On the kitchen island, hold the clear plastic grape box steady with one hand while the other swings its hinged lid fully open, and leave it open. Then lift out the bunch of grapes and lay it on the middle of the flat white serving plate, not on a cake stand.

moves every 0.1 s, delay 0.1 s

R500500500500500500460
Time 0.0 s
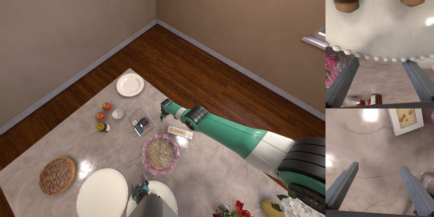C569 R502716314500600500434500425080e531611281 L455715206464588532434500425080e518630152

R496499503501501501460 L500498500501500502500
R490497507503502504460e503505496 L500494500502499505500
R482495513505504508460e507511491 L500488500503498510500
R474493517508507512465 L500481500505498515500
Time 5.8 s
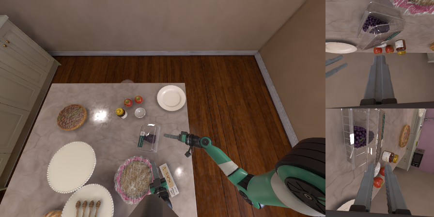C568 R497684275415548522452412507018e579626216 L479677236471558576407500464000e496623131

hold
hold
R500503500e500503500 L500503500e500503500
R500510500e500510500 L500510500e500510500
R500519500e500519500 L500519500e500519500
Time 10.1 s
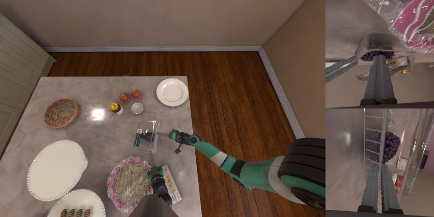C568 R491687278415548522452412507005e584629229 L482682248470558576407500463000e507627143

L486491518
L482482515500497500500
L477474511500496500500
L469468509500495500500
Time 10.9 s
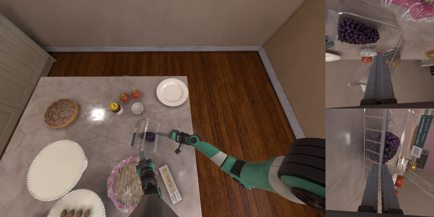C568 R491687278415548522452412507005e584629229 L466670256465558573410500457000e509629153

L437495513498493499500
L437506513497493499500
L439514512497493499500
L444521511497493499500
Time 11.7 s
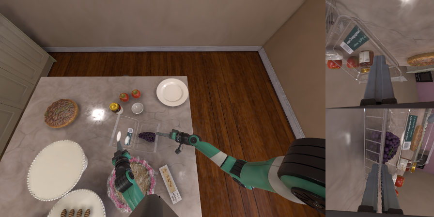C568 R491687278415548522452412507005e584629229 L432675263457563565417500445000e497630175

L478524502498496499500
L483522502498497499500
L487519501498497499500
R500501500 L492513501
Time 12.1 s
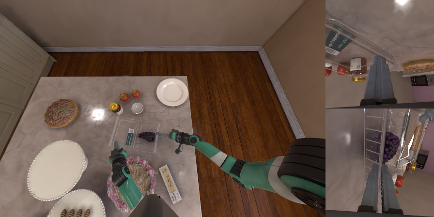C568 R491687278415548522452412507005e584629229 L425683264456565562419500441000e492628181

L496508500
L498503500
hold
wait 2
L503494496
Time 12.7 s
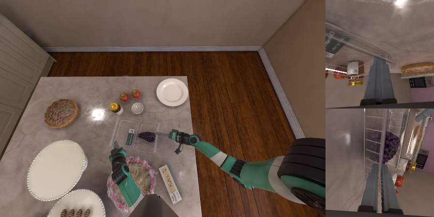C568 R491687278415548522452412507005e584629229 L424685264455566561420500440000e490627183

R500501500500500500515 L508488492500500500540
L514481487500500500540
L519476482501500500540
L523475477502500502540
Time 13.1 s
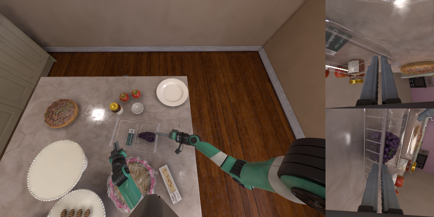C568 R491687278415548522453412507010e584629229 L425683263455566560420500440012e492628180

R501500500 L527476472503500503540
R508498499502498499500 L529477469504500504539
R515496497505496498500 L530478468505500504500
R517492496509493496500 L530479468506500504500
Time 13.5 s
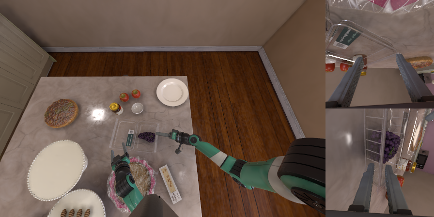C568 R492687278415548522452412507020e584629229 L433675255453563562420500440069e501630170

R513489496513491495500 L528481469506500504500
R507486496516489495500 L524484474
R503484496518487494500 L519487479503500502500
R500483496520486494500 L512491487
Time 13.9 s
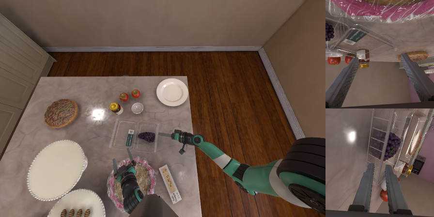C568 R496685277415549520449414496020e586627224 L441670247451558565420500440080e511630159

R499483496520485493500
R498485496520485493500 L503498498501500501500
R497486496520485493540
R496489496520485494540 L500500500
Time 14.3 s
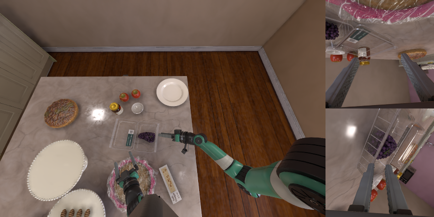C568 R496680276416551518446422468020e587627223 L444667242450556566420500440080e514629155

R494492496520485494540
R492495497521485494540
R491497497521485494533 L500500500
R489500497521486493500
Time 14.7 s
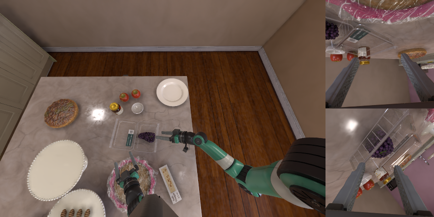C568 R495677275417553516447433447054e588627224 L445667242450556566420500440080e514629154

R488503497520486493500
R487505498520486493500
R487506498520485493500
R486507498520485494500
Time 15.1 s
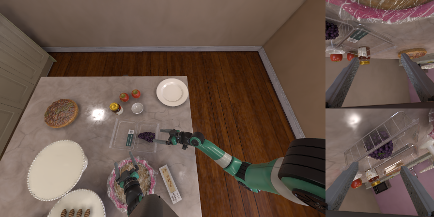C568 R491677274419556515454453425080e587628227 L445667242450556566420500440080e514629154

R486507498520485494500
R486507498520485494500
R486507498520486493500
R487506498519486493500
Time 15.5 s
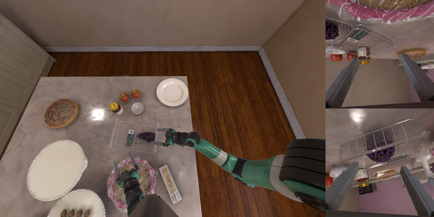C568 R487679273420558515464474410080e585629231 L445667242450556566420500440080e514629154

R488506498518487494500
R490505499514489495500
R493504499511492496500
hold
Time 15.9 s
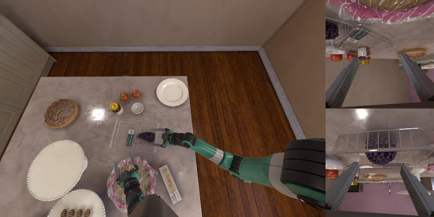C568 R483681272422561515476494403080e583629234 L445667242450556566420500440080e514629154

R498502499
hold
R499500500
hold
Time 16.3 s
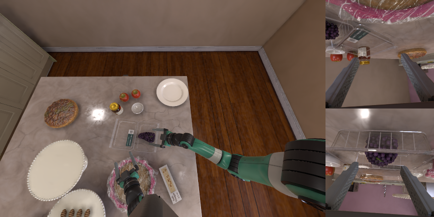C568 R482682272423562516480500402080e582630235 L445667242450556566420500440080e514629154

hold
R496506501
R492512502
R486520503500500499500
R483525503500500498500
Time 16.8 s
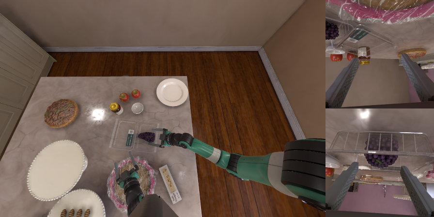C568 R480684273423562516480500402080e581630235 L445667242450556566420500440080e514629154

R481528503
R481528503500500498479
R483525504500500498500
R486521503
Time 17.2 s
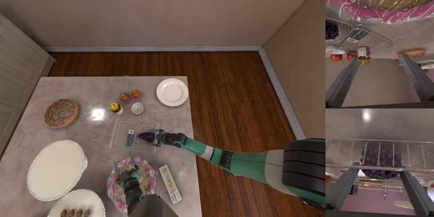C568 R476691274424563516480500402076e574630239 L445667242450556566420500440080e514629154

R490514502
hold
hold
R499502500500500499490
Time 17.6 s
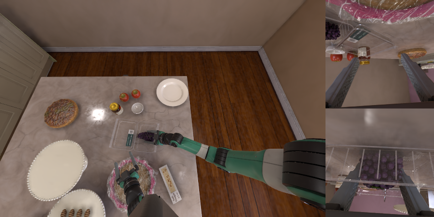C568 R472696274425564515480500402059e569631242 L445667242450556566420500440080e514629154

R500501500500500499490
R500501500500500500490
hold
hold
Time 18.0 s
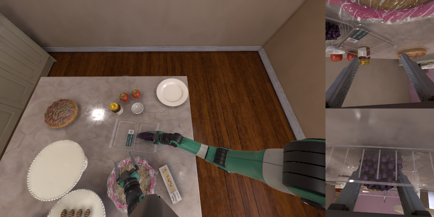C568 R472696274425564516480500402051e569631242 L445667242450556566420500440080e514629154

hold
hold
R500494500
R500486500
R500475500500500501500
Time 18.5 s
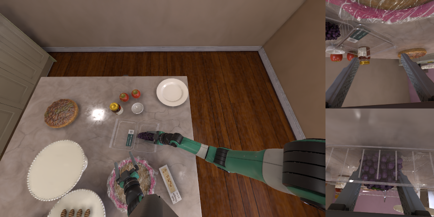C568 R472696274425564515480500402050e569631242 L445667242450556566420500440080e514629154

R499466501500500502500
R500461501
R500461501501500502500
R499466500500500502500
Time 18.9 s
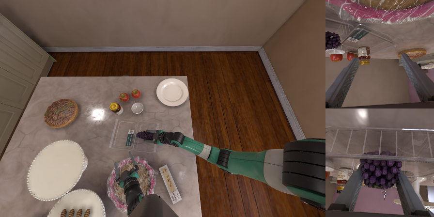C568 R472686274424563515480500402050e572631240 L445667242450556566420500440080e514629154

R500473500500500502500
R499482500
R500490500
hold
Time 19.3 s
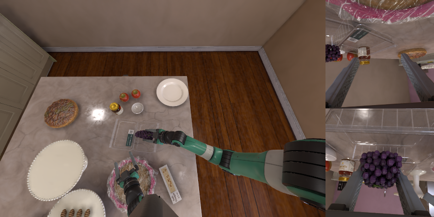C568 R472678275423562515480500402050e574631239 L445667242450556566420500440080e514629154

hold
hold
R504500509500502500500
R510500520500505500500
R518501537500509500500
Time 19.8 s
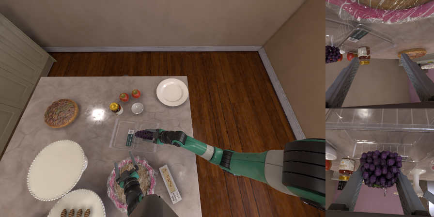C568 R472678274423562515480500402050e574630239 L445667242450556566420500440080e514629154

R524501550500512500500
R530501561501515500500
R533501567501517500500
R535501571501518500500
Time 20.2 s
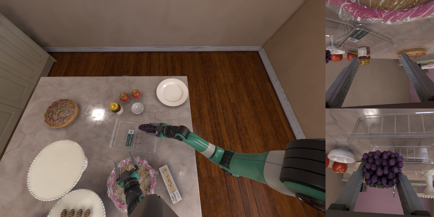C568 R478678287425562523470499405050e574630239 L445667242450556566420500440080e514629154

R536501572500518500500
R537501573500518500500
R538501573500518500500
R538501573501518500500
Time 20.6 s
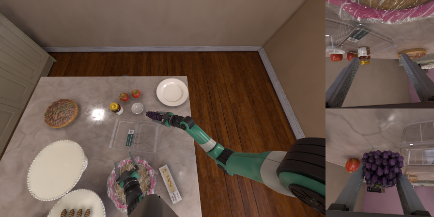C568 R488678309430562536453499412050e571631241 L445667242450556566420500440080e514629154

R538501573501518499500
R537501573501519499500
R537502572500519499500
R537504572500519500500
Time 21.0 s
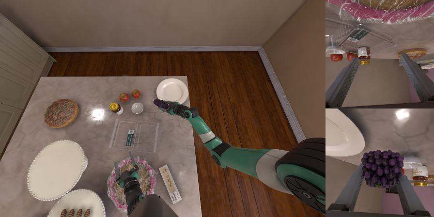C568 R500679330438561549438500421050e567630248 L445667242450556566420500440080e514629154

R537508571500518500500
R536512567500517500500
R533515561500516499500
R527515549500513499500
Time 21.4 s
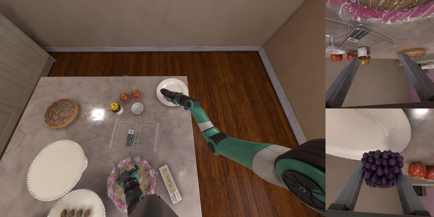C568 R511681351448561559425499434050e564628260 L445667242450556566420500440080e514629154

R520513537500510499500
R513508523
hold
hold
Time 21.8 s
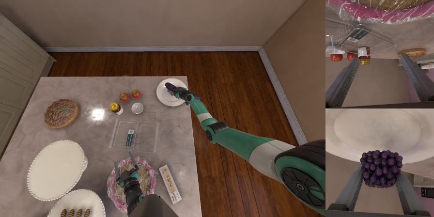C568 R518685365455562565417499443050e562624270 L445667242450556566420500440080e514629154

hold
R500500501
hold
hold
R500507500
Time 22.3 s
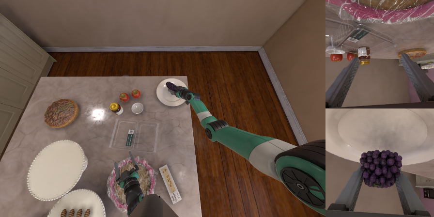C568 R519685366456562565417500444050e562623272 L445667242450556566420500440080e514629154

R500515500499500499500
R500522499498500499500
R500525500498500498500
R500523499
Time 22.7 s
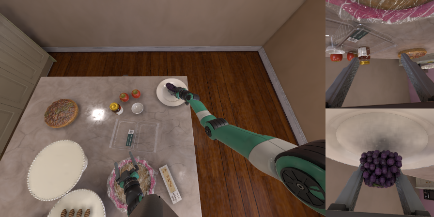C568 R519690366457563564417500444050e561622274 L445667242450556566420500440080e514629154

R500519500499500499530
R501512500
hold
hold
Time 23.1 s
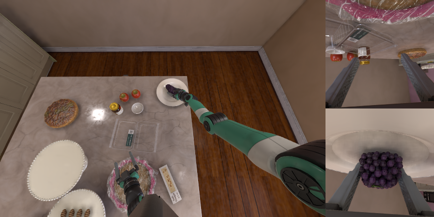C568 R519695366457564564417500444069e559619279 L445667242450556566420500440080e514629154

hold
hold
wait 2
R501491496
R505482492
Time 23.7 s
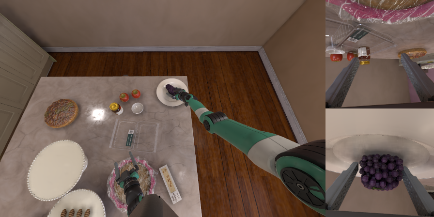C568 R519696366457564564417500444080e559619280 L445667242450556566420500440080e514629154

R510470484
R517461478502501501500
R521455472504501503500
R523455468507501504500
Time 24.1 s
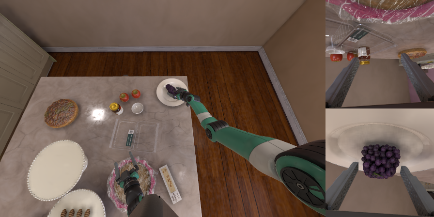C568 R520690363457564564417500444080e563625269 L445667242450556566420500440080e514629154

R520461470507500505500
R515470476506500504500
R509480485
hold
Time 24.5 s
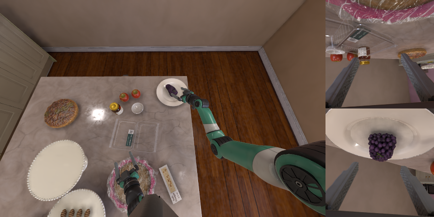C569 R527676353455558568417500445080e568630253 L445667242450556566420500440080e514629154

hold
hold
hold
hold
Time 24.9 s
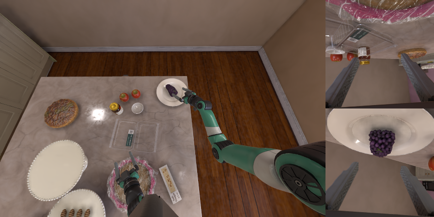C568 R528674352454556569417500445080e569630250 L445667242450556566420500440080e514629154

hold
hold
hold
hold
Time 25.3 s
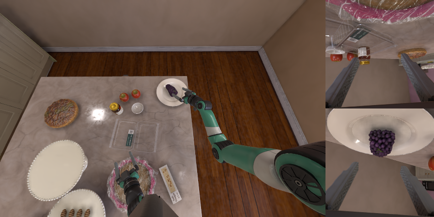C568 R528674351454556569417500445080e569630250 L445667242450556566420500440080e514629154

hold
hold
hold
hold
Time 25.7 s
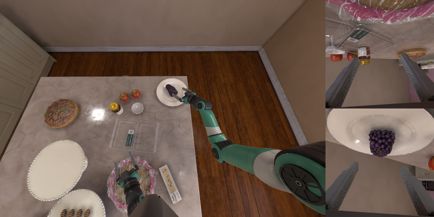C568 R528674351454556569417500445080e569630250 L445667242450556566420500440080e514629154

done
